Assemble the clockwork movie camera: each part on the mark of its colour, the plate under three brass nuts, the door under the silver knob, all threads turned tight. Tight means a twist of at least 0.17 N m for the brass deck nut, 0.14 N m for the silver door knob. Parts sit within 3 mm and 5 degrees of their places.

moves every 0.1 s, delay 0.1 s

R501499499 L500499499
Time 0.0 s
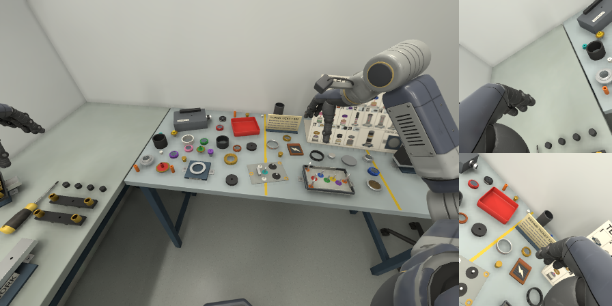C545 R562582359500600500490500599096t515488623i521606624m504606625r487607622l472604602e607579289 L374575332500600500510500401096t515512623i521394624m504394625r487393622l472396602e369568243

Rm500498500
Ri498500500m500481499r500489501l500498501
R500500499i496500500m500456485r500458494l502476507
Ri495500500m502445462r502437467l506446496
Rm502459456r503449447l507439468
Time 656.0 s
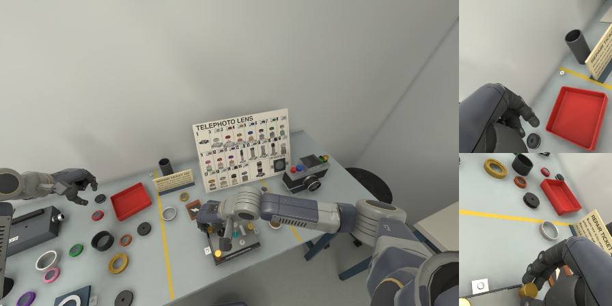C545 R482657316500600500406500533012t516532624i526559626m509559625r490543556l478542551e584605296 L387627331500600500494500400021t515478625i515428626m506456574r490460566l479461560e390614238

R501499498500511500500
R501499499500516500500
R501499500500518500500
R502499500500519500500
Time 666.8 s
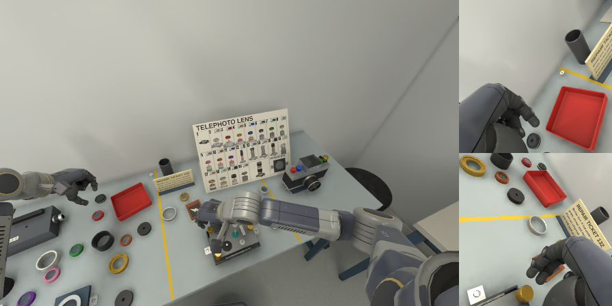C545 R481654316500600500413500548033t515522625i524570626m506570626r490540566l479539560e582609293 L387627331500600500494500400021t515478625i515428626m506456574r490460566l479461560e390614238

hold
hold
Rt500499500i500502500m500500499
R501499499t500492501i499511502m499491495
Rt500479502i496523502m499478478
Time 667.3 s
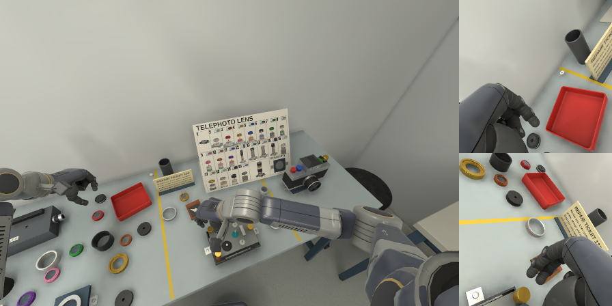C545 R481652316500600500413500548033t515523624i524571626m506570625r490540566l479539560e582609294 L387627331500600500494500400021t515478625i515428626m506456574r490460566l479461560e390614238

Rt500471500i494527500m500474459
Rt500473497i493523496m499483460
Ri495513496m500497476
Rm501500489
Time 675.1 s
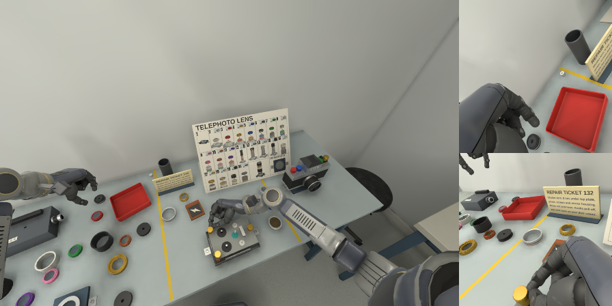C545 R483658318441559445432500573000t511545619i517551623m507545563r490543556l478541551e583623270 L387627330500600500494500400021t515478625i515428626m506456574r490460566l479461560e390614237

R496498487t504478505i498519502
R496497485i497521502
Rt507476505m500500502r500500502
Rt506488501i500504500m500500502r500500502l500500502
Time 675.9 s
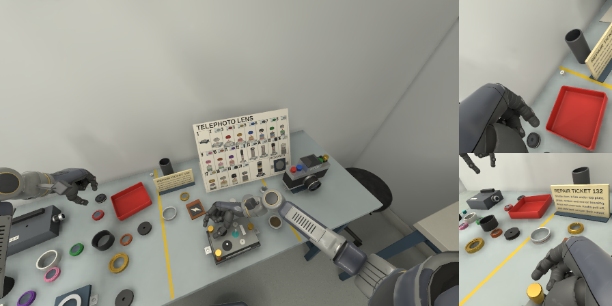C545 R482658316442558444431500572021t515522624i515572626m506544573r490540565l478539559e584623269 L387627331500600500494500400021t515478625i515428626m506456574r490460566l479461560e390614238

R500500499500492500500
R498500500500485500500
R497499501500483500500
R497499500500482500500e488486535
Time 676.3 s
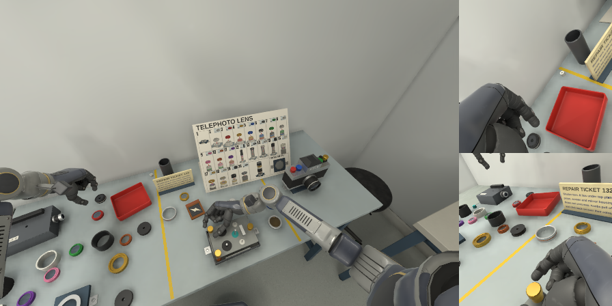C545 R481658316451558435420500561020t515523625i515571626m506544574r490540566l478539559e580621280 L387627331500600500494500400021t515478625i515428626m506456574r490460566l479461560e390614238

R497499499501482500500
R497499499500482500500
R497499498500482500500
R497499498500483500500
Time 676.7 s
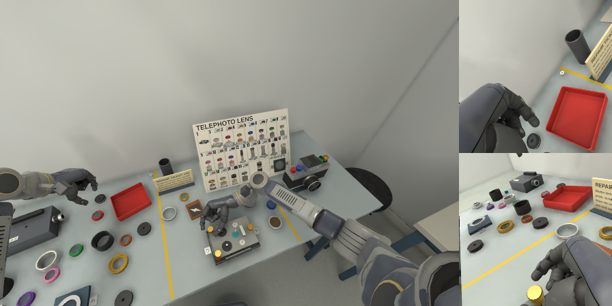C545 R481658315468558425408500539020t515523625i515571626m506544574r490540566l478539559e575616290 L387627331500600500494500400021t515478625i515428626m506456574r490460566l479461560e390614238

R499499499500490500500
hold
hold
hold
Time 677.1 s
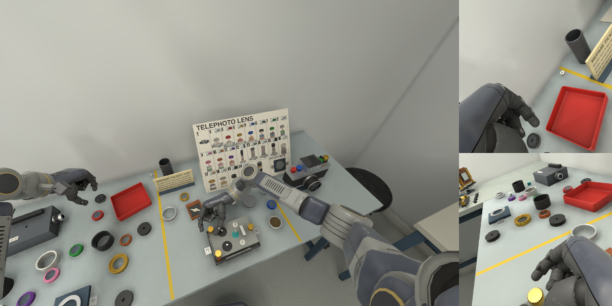C545 R480658315480558421403500524020t515523625i515571626m506544574r490540566l478539559e569613297 L387627331500600500494500400021t515478625i515428626m506456574r490460566l479461560e391614238

hold
R505501502
R509501505
R509500503
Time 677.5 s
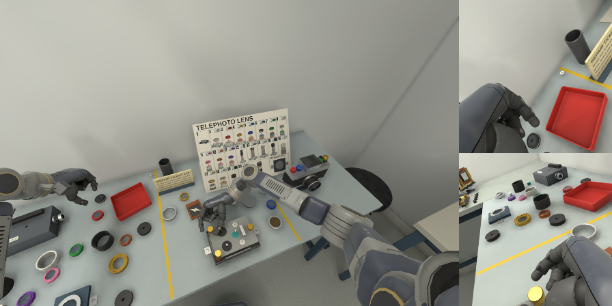C545 R482658316480558421403500525019t515523625i515571626m506544574r490540566l478539559e570613297 L387627331500600500494500400021t515478625i515428626m506456574r490460566l479461560e390614238

R506500500
hold
hold
R502500499
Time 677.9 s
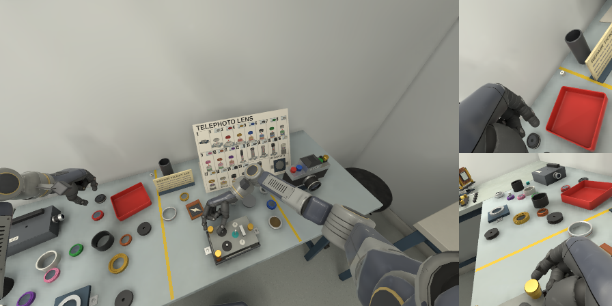C545 R484658316480558421403500525017t516525624i515571626m506544574r490540566l478539559e570613297 L387627331500600500494500400021t515478625i515428626m506456574r490460566l479461560e391614238

Rt499498500
hold
R504499498t498497500
R506499498
R506500498t498496500
Rt497495500
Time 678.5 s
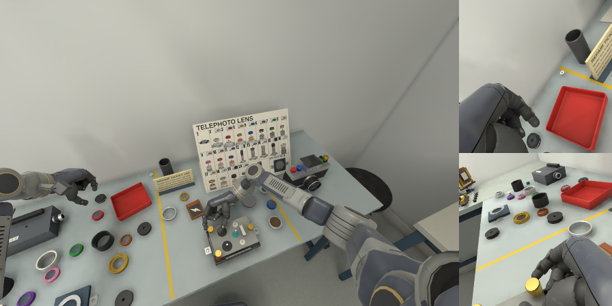C545 R485658316480558421403500525018t517526624i515573626m506544574r490540566l478539559e571613296 L387627331500600500494500400021t515478625i515428626m506456574r490460566l479461560e391614238

Ri500496499
Rt496494501i500495499
R502500499t496494501i501494499
R498501500t496493501i501493499
R495499501t495493501e495496507
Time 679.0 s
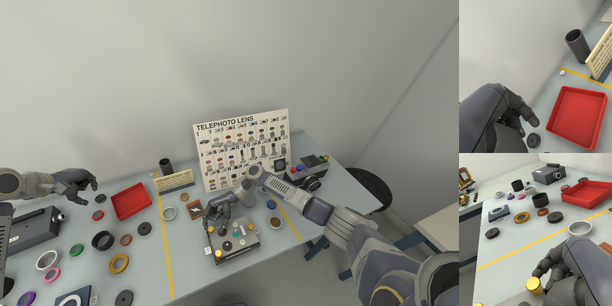C545 R484658316480558421403500525020t517523624i515572625m506544574r490540566l478539559e571613296 L387627331500600500494500400021t515478625i515428626m506456574r490460566l479461560e391614238

R495490501i500494499e499494507
R496479501t495498500e502493505
R498476500t500502499i500501500e504493504
R500480499t503504500i500503501
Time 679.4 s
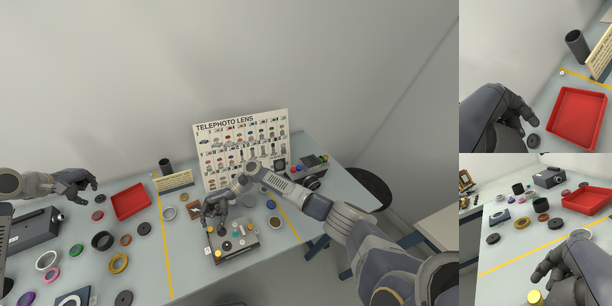C545 R482651317480559421403500525021t512519625i515567625m506544574r490540566l478539559e571610298 L387627331500600500494500400021t515478625i515428626m506456574r490460566l479461560e390614238

R501489498t503504500
R501496498
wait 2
Rt505502500i500503500m500500501
Rt528514498i500520500m499502517r500499505l500500501
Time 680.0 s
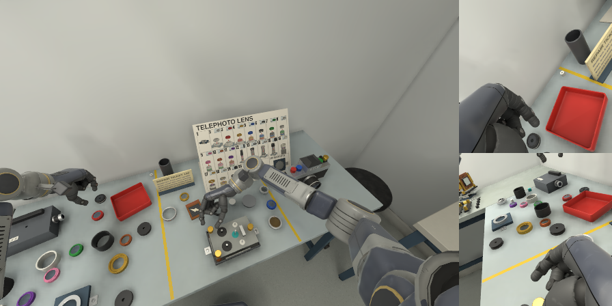C545 R482648317480558421403500525019t515523625i515570626m506544574r490540566l478539559e572610298 L387627331500600500494500400021t515478625i515428626m506456574r490460566l479461560e390614238

Rt547535485i502546491m498527545r498509535l500500516
Rt547553469i507561478m497579544r493551554l493522541
Rt521561457i507548475m499599515r493595531l481565537
Rt496549462i509528480m500582482r494589501l479577512
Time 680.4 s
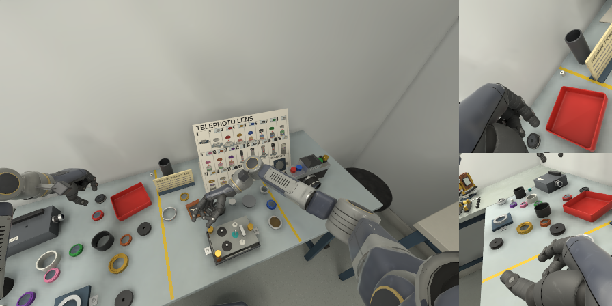C545 R482648317480558421403500525030t569564605i519624613m503593627r486566616l477547591e572610299 L387627331500600500494500400021t515478625i515428626m506456574r490460566l479461560e390614238

Rt485530477i506512490r499551482l486560485
Rt489512492i504503498m501511490l497524484
Rt496498505i502493507m500479514r501494504l500506494
Rt493488514i502480516m501420519r503446517l503480513
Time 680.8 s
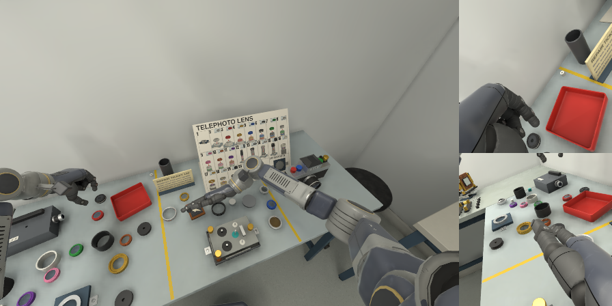C545 R482648317480558421403500525029t558603575i527642599m504651604r483638604l459619588e572610298 L387627331500600500494500400021t515478625i515428626m506456574r490460566l479461560e390614238

Rt485482517i502476518m501393480r506406490l513435510
Rt476482514i502481512m501418444r507414450l518420477
Rm501466444r503454443l514443453
Rt485494501i500496502m500496473l507482460
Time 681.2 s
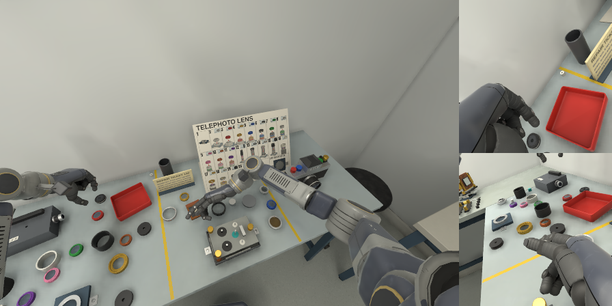C545 R482648317480558421403500525000t545585596i529617618m505540580r489538582l473542585e572610299 L387627331500600500494500400021t515478625i515428626m506456574r490460566l479461560e390614238

Ri499494503m500500492l503500482
Rt501494497r500501494l501501495
Ri495512494
Ri496515492
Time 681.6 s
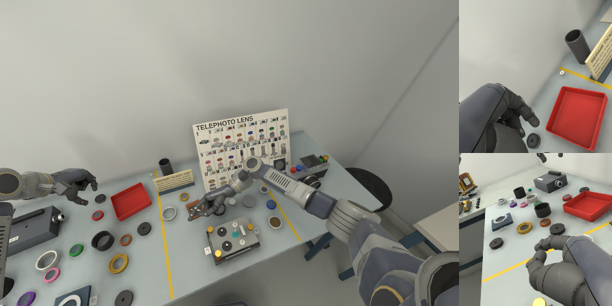C545 R482648317480558421403500525000t533580595i529611621m505540564r490537561l478537556e572610299 L387627331500600500494500400021t515478625i515428626m506456574r490460566l479461560e390614238

Ri497515492
Ri500511492
Ri501509492
hold
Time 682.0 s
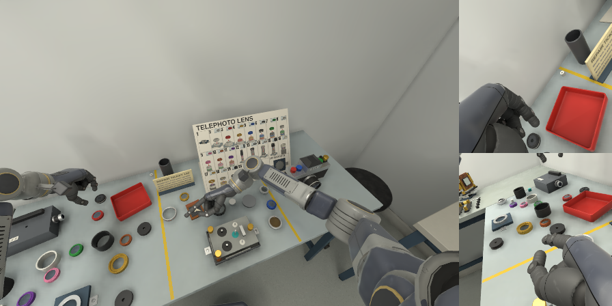C545 R482648317480558421403500525000t533580595i525630610m505540564r490537559l478538555e572610299 L387627331500600500494500400021t515478625i515428626m506456574r490460566l479461560e390614238

Ri501506495
Ri501506495
Ri501505495
Ri500505495
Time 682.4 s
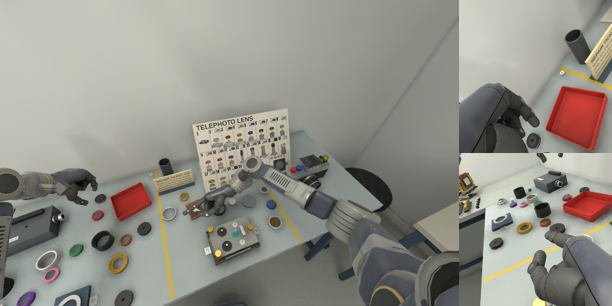C545 R482648317480558421403500525000t533580595i526636606m505540564r490537559l478538555e572610299 L387627331500600500494500400021t515478625i515428626m506456574r490460566l479461560e390614238

Ri500505495
Ri500505495
Ri501505494
Ri501505494 Lt503498501i501496501m499500498r499500498l500500498
